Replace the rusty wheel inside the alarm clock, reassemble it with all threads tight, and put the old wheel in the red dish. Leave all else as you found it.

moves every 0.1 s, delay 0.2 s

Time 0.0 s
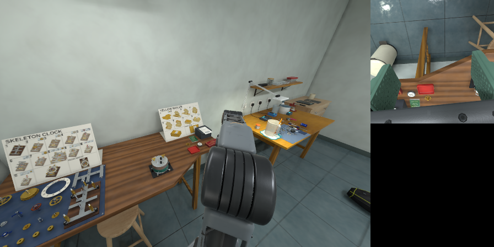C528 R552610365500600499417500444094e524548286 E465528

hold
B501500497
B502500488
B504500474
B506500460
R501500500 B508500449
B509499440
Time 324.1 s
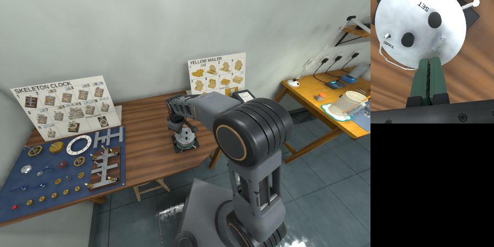C552 R496644345500600500445500416001e532550282 E517552

R501500500500559501500
R501500500500560500500
R501500500500560500500
R501500499500559500500
R500500499500559501500
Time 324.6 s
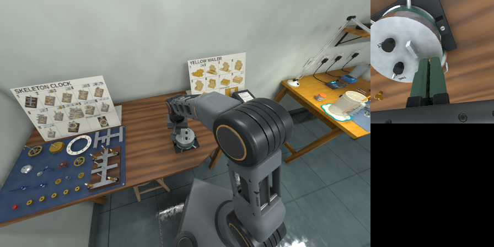C552 R496644345500600500400500497001e532550282 E517552

R500500499500559501500
R501500499500559500500
R501500500499559500500
R501500500499559501500
R500500500500560501500
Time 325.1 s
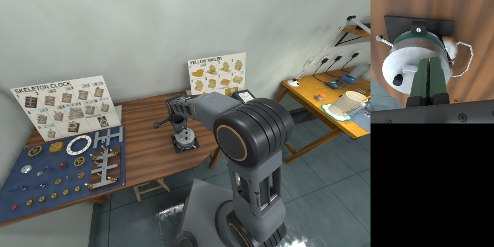C552 R496644344500600500458500591001e532550281 E517552

R500500500500560501500
R500500499500559501500
R500500500500555501528
R500500500500536501500
hold
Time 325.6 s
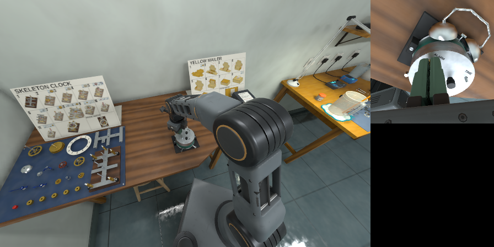C552 R496644344500600500559500581001e532550281 E517552

hold
R501499500500500500500
hold
R500500500
hold
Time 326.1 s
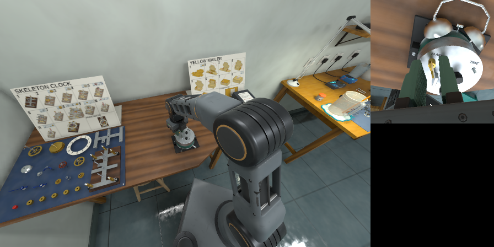C552 R496644345500600500575500566025e532550282 E517552

R500500500500496500500
R500500500500475500500
R500500500500452500500
R500500500501440500500
R500500500501438500500
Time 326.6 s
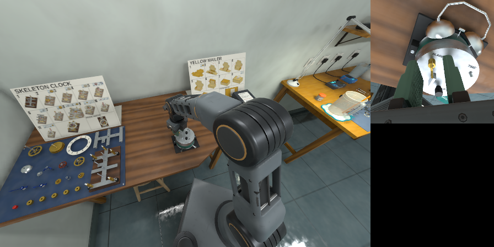C552 R496644345500600500558500582029e532550282 E517552

R500499500500437500500
R500500500500437500500
R500500500500437500500
R500500500500438500500
R500499500500438500500
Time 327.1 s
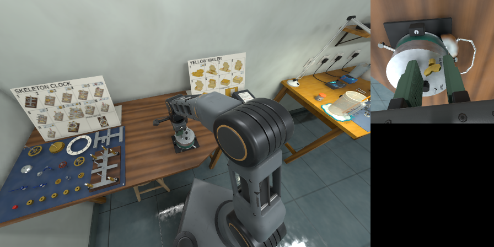C552 R496644344500600500452500588029e532550281 E517552

R500500500501437500500
R501500500501437500500
R500500500500437499500
R500500500500437499500
R500500500500437500500
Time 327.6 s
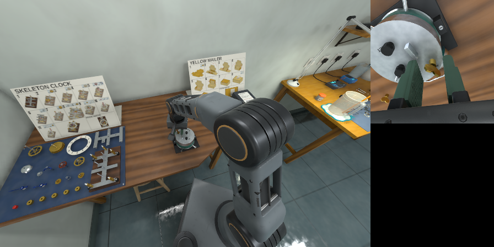C552 R496644344499600500400499506029e532550281 E517552

R501500500500438500500
R500500500501438500500
R500500500501437500500
R500500500501437500500
R500500500500438499500
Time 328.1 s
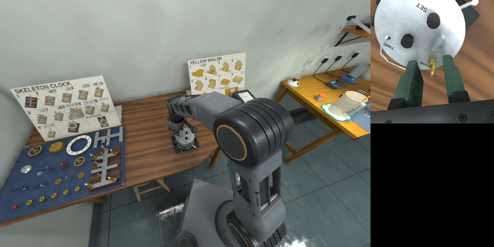C552 R496644344500600500462500408029e532550281 E517552

R500500500500438499500
R500500500500437500500
R500500500501437500500
R500500500501437500500
R500499500500437500500
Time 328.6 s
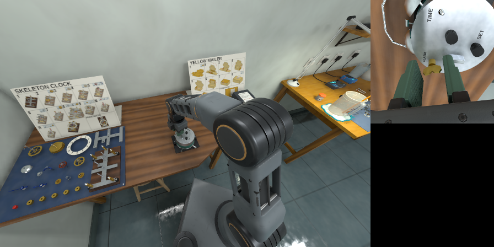C552 R496644345500600500567500426029e532550282 E517552

R501499500500438500500
R500500500501442500500
R500500499501462500500
R500500500500485500500
hold
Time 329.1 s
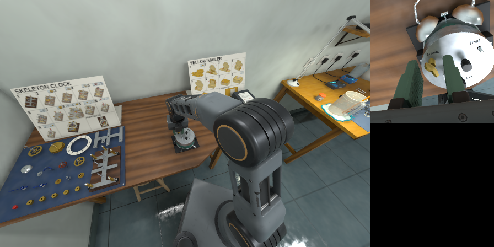C552 R496644344500600500597500523029e532550281 E517552

hold
R500500500500500500471
hold
hold
hold
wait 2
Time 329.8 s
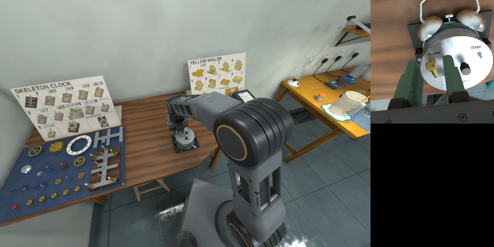C552 R496644345500600500596500529025e532550281 E517552

hold
hold
R501500500500504500500
R501500500500525500500
R501500500500548500500
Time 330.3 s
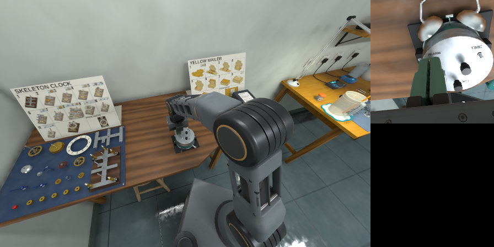C552 R496644345500600500596500528001e532550281 E517552

R500500500500560500500
R500500500499563500500
R500500500499563500500
R500500500500563500500
R501500500500562501500
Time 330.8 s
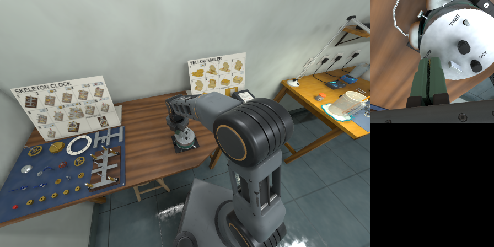C552 R496644345500600500582500442001e532550281 E517552

R501500500500563501500
R501500500499563501500
R501500499499563501500
R501500499499563501500
R501500499500562501500
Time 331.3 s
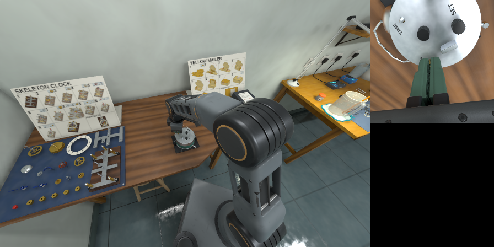C552 R496644345500600501494501400001e532550281 E517552

R501500500500562501500
R501500500500563501500
R501499500500563501500
R501499500500563501500
R501499500500563501500
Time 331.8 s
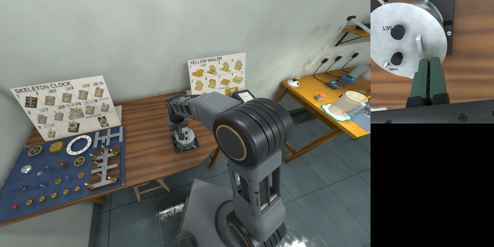C552 R496644345500600500404500473001e532550281 E517552

R501499500500563500500
R501499499499562500500
R501499499499562501500
R500499499500563501500
R501499500500563501500
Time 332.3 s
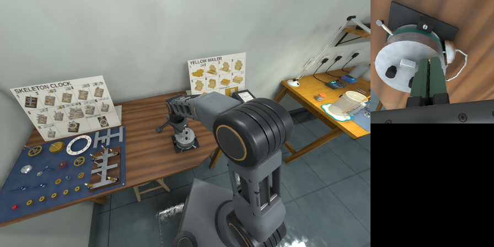C552 R496644344500600500433500575001e532550281 E517552

R501499500499563501500
R501499500499563501500
R501499500500563501500
R500499500500558501528
R500499500500538501500
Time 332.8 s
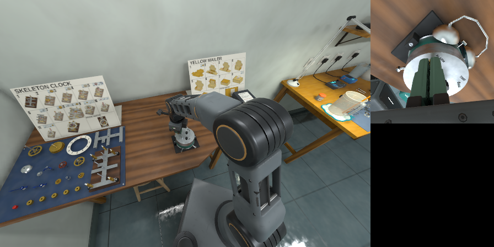C552 R496644344500600500539500592001e532550281 E517552

hold
hold
R501500499500500500500
hold
R500500500500496500500
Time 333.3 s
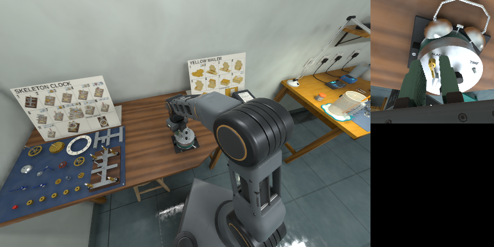C552 R496644345500600500575500566025e532550281 E517552

R500500501500475500500
R500500500500452500500
R500500500500440500500
R500500500501437500500
R500500500501437500500
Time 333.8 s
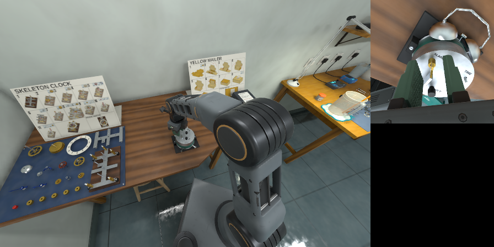C552 R496644344500600500539500592029e532550281 E517552

R500500500500437500500
R500500500500437499500
R500500500500438499500
R500500499500438500500
R500500500500437500500
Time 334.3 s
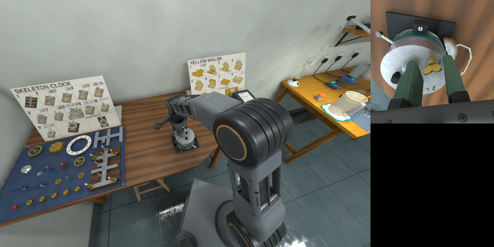C552 R496644344500600500433500575029e532550281 E517552

R500500500500437500500
R500499500500437500500
R500499500500437500500
R501500500501438500500
R500500500501438500500
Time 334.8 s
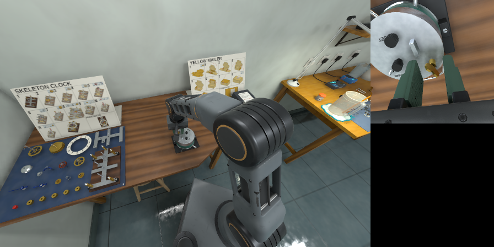C552 R496644344500600500401500483029e532550281 E517552

R500500500500437500500
R500500500500437499500
R500500500501437499500
R500500500501437500500
R500500500500437500500
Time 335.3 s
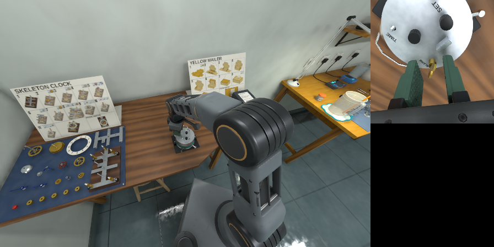C552 R496644344500600500484500401029e532550281 E517552

R501500500500438500500
R500500500500438500500
R500500500500438500500
R500500500501437499500
R500500500501437500500
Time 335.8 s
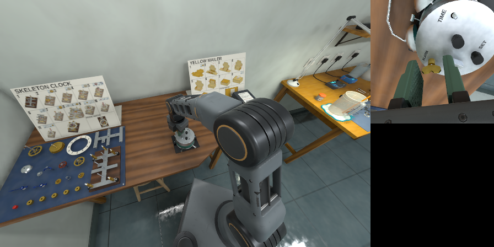C552 R496644344500600500582500442029e532550281 E517552

R500499500500441500500
R500500501500462500500
R500500500
hold
hold
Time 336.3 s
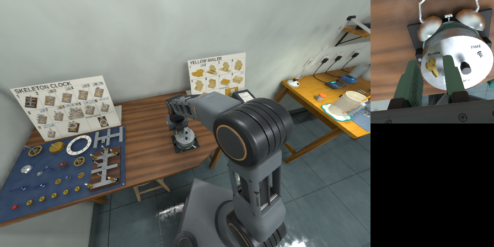C552 R496644345500600500596500527029e532550281 E517552

R500500500500500500471
hold
hold
hold
hold
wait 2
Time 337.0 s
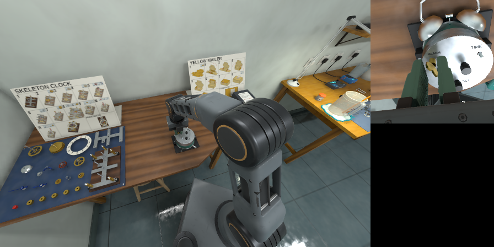C552 R496644344500600500596500529016e532550281 E517552

hold
R500500500500504500500
R500500500500525500500
R500500500500548500500
R500500500500560500500
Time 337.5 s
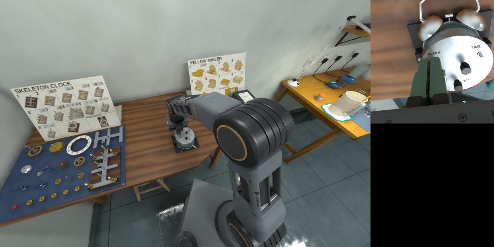C552 R496644344500600500596500527001e532550281 E517552

R501500500500562501500
R501500500500563501500
R501500500499563500500
R501500500499563500500
R501500500499563501500
